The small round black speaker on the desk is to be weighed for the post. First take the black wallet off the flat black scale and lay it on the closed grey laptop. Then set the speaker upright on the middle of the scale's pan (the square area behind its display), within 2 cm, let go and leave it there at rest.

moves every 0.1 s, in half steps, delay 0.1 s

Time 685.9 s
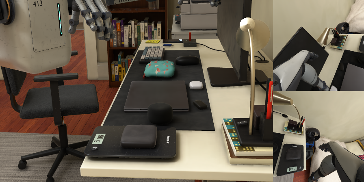C518 R478534464499600500577500436096t515488623i521606624m504606625r487607622l472604602e401517462 L550528553500600500423500564096t515512623i521394624m504394625r487393622l472396602e519521622

hold
R507512503500498500500
R517530505497494501500
R528552510495488502500
R537566514495482502500
R543578516493476501500
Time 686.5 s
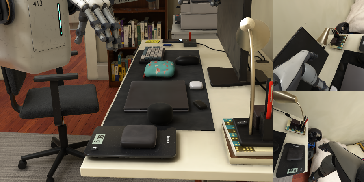C518 R482542465498600497581500441096t515488623i521606624m504606625r487607622l472604602e402520462 L550528553500600500423500564096t515512623i521394624m504394625r487393622l472396602e519521622

R545582517490470502500
R543584516488468502500
R541580516488470502500
R539582515490470502500
R539586515490470502500
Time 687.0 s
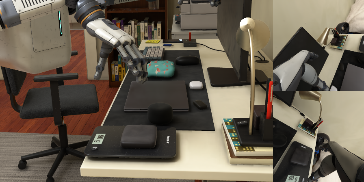C518 R494564469498599488594498466096t515488623i521606624m504606625r487607622l472604602e407529463 L550528553500600500423500564096t515512623i521394624m504394625r487393622l472396602e519521622

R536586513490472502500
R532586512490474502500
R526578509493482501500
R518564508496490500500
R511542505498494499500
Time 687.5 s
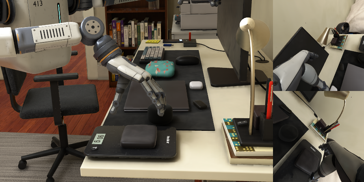C518 R503587472499598479599499488096t515488623i521606624m504606625r487607622l472604602e413539465 L551528553500600500423500564096t515512623i521394624m504394625r487393622l472396602e519521622

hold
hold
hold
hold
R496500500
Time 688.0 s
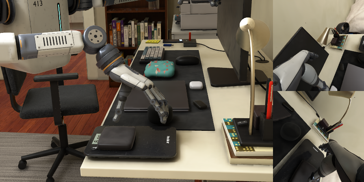C518 R503590473499598479599498490096t515488623i521606624m504606625r487607622l472604602e414541466 L551528553500600500423500564096t515512623i521394624m504394625r487393622l472396602e519521622

R479502498
R459504495500502500500
R442510492
R436518492500502500500
R457532494
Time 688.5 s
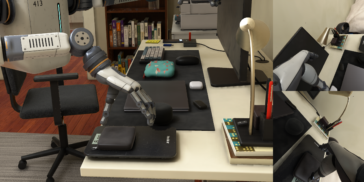C518 R494592471500598479599498489096t515488623i521606624m504606625r487607622l472604602e406541464 L550528553500600500423500564096t515512623i521394624m504394625r487393622l472396602e519521622

R481540498
R496536500
R498524499
R500512500
hold
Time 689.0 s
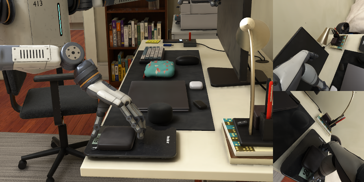C518 R489600471499598479599498488096t515488623i521606624m504606625r487607622l472604602e401544464 L550528553500600500423500564096t515512623i521394624m504394625r487393622l472396602e519521622

hold
hold
R500502500t500511501i500489501m500488500r500488500l500491504
R497504501
R497504501t500513501i500487500m500488500r500489500l500493503
Rt500512500i500489500m500488500r500488500l501492503
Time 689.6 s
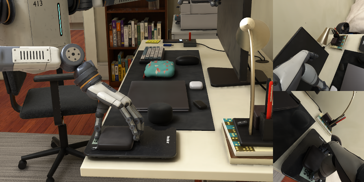C518 R489601471499598479599498488083t515498624i521595625m504595625r488596622l472596606e401545464 L551528553500600500423500564096t515512623i521394624m504394625r487393622l472396602e519521622

Rt500503500i500499500m500501500r500495500l501495503
Rt501508501i500499501m500501500
Rt500509502
Rt500510501i500495501m500497500r500498500l500498501
R500490500i500494500
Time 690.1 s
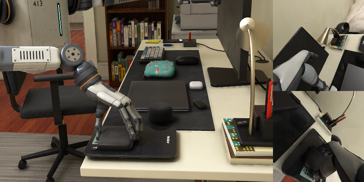C518 R489600471499598479599498488079t515501625i521594626m504594625r487590622l473591609e400545464 L550528553500600500423500564096t515512623i521394624m504394625r487393622l472396602e519521622

R500476500t501508500
R502454501m500497500r500499500
R502442505
R503442508
R502454510
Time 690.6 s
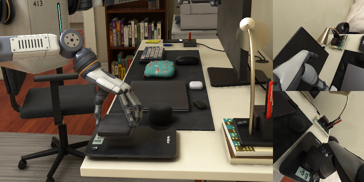C518 R489590472500598479599498488077t515501624i521593625m504593626r487589622l473589609e401541464 L551528553500600500423500564096t515512623i521394624m504394625r487393622l472396602e519521622

R504472506
hold
R500500500
hold
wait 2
R510496526
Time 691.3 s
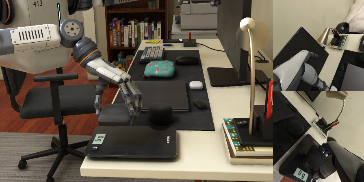C518 R490586473499598479599498488076t515502624i521593625m504593626r487589622l473589609e401539463 L551528553500600500423500564096t515512623i521394624m504394625r487393622l472396602e519521622

R519490556
R529488580
R533492590
R535496600
R536498603
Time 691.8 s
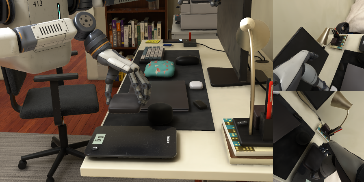C518 R496584491499598479599498488076t515502624i521593625m504593626r487588622l473589609e413540465 L550528553500600500423500564096t515512623i521394624m504394625r487393622l472396602e519521622

R536498603
R535498600502500501500
R535500600
R535500600
R536500603
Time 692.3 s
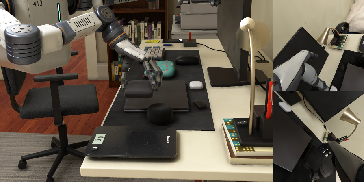C518 R506584519499598479599498488076t515502624i521593625m504593626r487588622l473589609e436542477 L551528553500600500423500564096t515512623i521394624m504394625r487393622l472396602e519521622

R536500603
R536502603t499507501
R534506598e555488580
R529528589e543496577
R526548575e528514571
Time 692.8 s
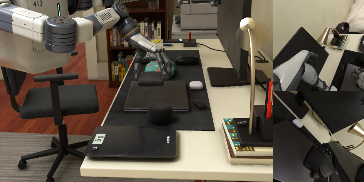C518 R516585546499598479599498488076t515501625i521593625m504592626r487588622l473589609e455541498 L551528553500600500423500564096t515512623i521394624m504394625r487393622l472396602e519521622

R518560545e510534548
R505558518e497540523
R500546504
R500530500
R500514500
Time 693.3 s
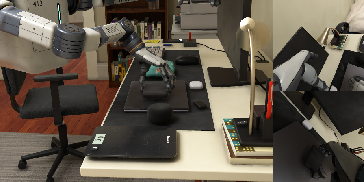C518 R519599555499598479599498488076t515501625i521593625m504592626r487588622l473589609e457547510 L551528553500600500423500564096t515512623i521394624m504394625r487393622l472396602e519521622

hold
R498500499
hold
Rt500506500i500496500m500498500
R501502498t500502500i500499500m500499500
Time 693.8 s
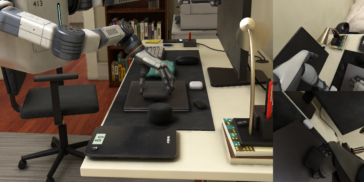C518 R518600555499598479599498488076t515501625i521593625m504593626r487588622l473589609e457548510 L551528553500600500423500564096t515512623i521394624m504394625r487393622l472396602e519521622

Rt500499500i500501500m500501500r500501500l500501500
R500502500t500497500i500503500m500504500r500504500l500503499
Rt500495500i500505500m500506500r500506500l500505498
Rt500488498i500509500m500512500r500516500l500513494
Rt501487497r500514500
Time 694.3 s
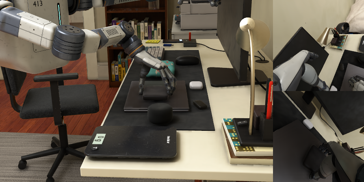C518 R518601554499598479599498488087t514496625i521597625m504598626r487594622l473592608e457548510 L550528553500600500423500564096t515512623i521394624m504394625r487393622l472396602e519521622

Rt501493498i500505499r500510500
Rt500499500i500503499l499506497
Rr500501500
R500490500
R500462500
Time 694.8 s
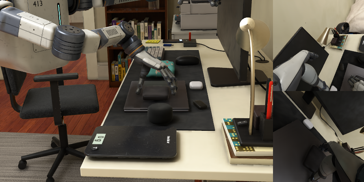C518 R518601555499598479599498488096t515488623i521606624m504606626r487607622l472603603e457548510 L551528553500600500423500564096t515512623i521394624m504394625r487393622l472396602e519521622

R500438489
R501430468
R501440442i500499500r500495500l500497502
R501466418t500505502i500497501m500499500
R500490400t500501500i500496501m500500499
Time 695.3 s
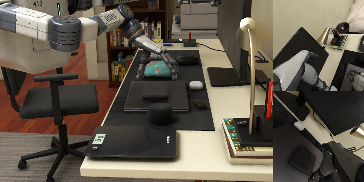C518 R519585545500598479599498488096t515488623i521605624m504606626r487604622l472602603e457541503 L550528553500600500423500564096t515512623i521394624m504394625r487393622l472396602e519521622

R500500395t500505502i499494502m500498500
R501502396t500502501i500498501m500498500
R502508400t500504501i500498500m500499500
R501514407t500507502i500496501m500498501
R500520424t500513502i500494501m500497500
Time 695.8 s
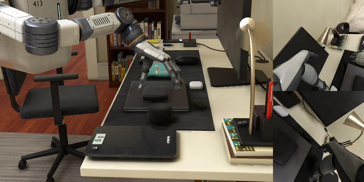C518 R519586517499598480599498488093t515494625i521598626m504604625r487602622l472601604e446539485 L551528553500600500423500564096t515512623i521394624m504394625r487393622l472396602e519521622

R501518448t500511502i500497500m500497500
R500510474
hold
hold
R499518502i500505499
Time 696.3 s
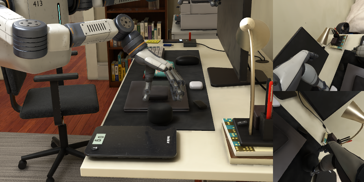C518 R519589508499598480599498488074t515506627i521589628m504601625r487602622l472601604e440539479 L550528553500600500423500564096t515512623i521394624m504394625r487393622l472396602e519521622

R498534504t500499500
R499542502
R499540502t500486497i500508498m500501500
R499534502i500508498
R500522500i500508498
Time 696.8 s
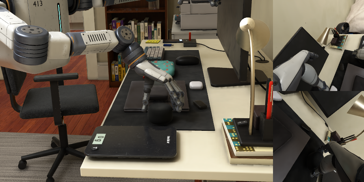C518 R518598509499598479599499488083t515499626i521593628m504601625r487602622l472601604e440543480 L550528553500600500423500564096t515512623i521394624m504394625r487393622l472396602e519521622

R500510500i500507498
R500504500
hold
hold
R500502500t500506500i501502499m500494500r500495500l500496502
Rt500513500i501495499m500488500r500489500l500491504
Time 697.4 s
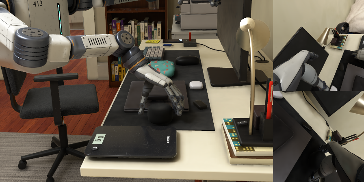C518 R519600508499598479599498488092t515492624i520597627m504601625r487602622l472601604e440545481 L550528553500600500423500564096t515512623i521394624m504394625r487393622l472396602e519521622

Rt500512500m500488500r500489500l500491504
Rt500511500i500495498m500488500r500489500l500491503
Rt500512500i500494499m500488500r500489500l500486501
Rt500512500i500490500m500488500r500489500l500487501
Rt500499500i500489500m500502500r500488500l500490500
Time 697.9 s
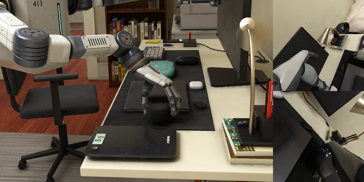C518 R519601508499598479599498488063t515508625i521588626m504585626r487583622l472582609e440545481 L551528553500600500423500564096t515512623i521394624m504394625r487393622l472396602e519521622

Ri500489500r500495500
Rt500504500i500500499m500497499r500501500l500503500
Rt501519499i499497500m500493499
R500492500t502530496i499492499m500490499
R500482500t502530495i499487498m501490498
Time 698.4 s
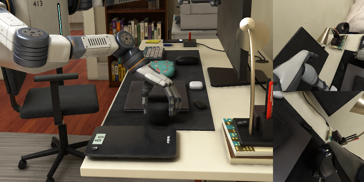C518 R518600508499598479599498488059t515510625i521582626m504585626r487579622l472580610e440545481 L550528553500600500423500564096t515512623i521394624m504394625r487393622l472396602e519521622

R499468497t501529495i500483498m501486498r500498500l501498500e498492495
R498458495r500497500l501497500
R497458492i499483498
R496464489t501529494
R496480494r500496499
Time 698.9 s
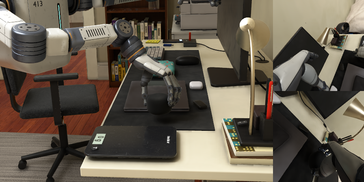C518 R518592507499598479599498488057t516511625i522581626m504585626r487577622l473578610e439542479 L551528553500600500423500564096t515512623i521394624m504394625r487393622l472396602e519521622

hold
hold
hold
R490494474
R476488444
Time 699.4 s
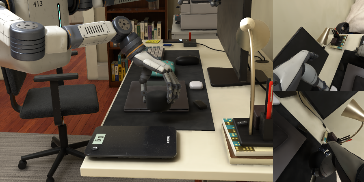C518 R517590506499598480599498488057t516511625i521581626m504585626r487576622l473578610e439540478 L551528553500600500423500564096t515512623i521394624m504394625r487393622l472396602e519521622

R465488419
R459494408
R457500403
R459506404
R467520425
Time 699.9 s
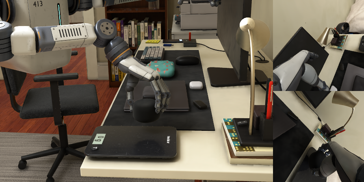C518 R507589483499598480599498488057t516511625i521581626m504585626r487576622l473578610e423538468 L551528553500600500423500564096t515512623i521394624m504394625r487393622l472396602e519521622

R477534448
R488536473
R495526491498500499500
R500514500
hold
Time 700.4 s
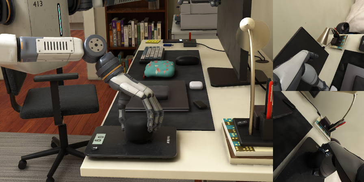C518 R503596473499598479599498488057t516511625i521581626m504585626r487576622l473578610e414540466 L551528553500600500423500564096t515512623i521394624m504394625r487393622l472396602e519521622

hold
hold
R500500500t500515498i500492499m500493499r500498500
R500502500t499500500i500499500m500499500r500499500
Rt500498500i500502500m500502500r500502500l500502500
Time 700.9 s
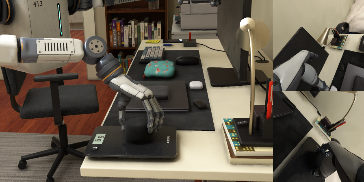C518 R503597473499598479599498488058t516510624i522581625m503585626r487576622l473578610e414541466 L551528553500600500423500564096t515512623i521394624m504394625r487393622l472396602e519521622

Rt500497500i500505500m500505500r500505500l500505500
Rt500491500i500511500m500511500r500517500l500512499
R500498500t500481499i500521499m500521499r500522500l500519495
R500474500i499516499m501514499r500519499l500517495
R499446502r501511499
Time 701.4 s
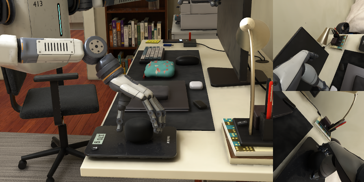C518 R503596473499598479599498488092t515494624i522600626m503602626r487596622l473594607e415541466 L551528553500600500423500564096t515512623i521394624m504394625r487393622l472396602e519521622

R492424503t500498500i500502500r500506500
R483414508i500501500l499503498
R466416518
R451428529l500502499
R446444529l500499501
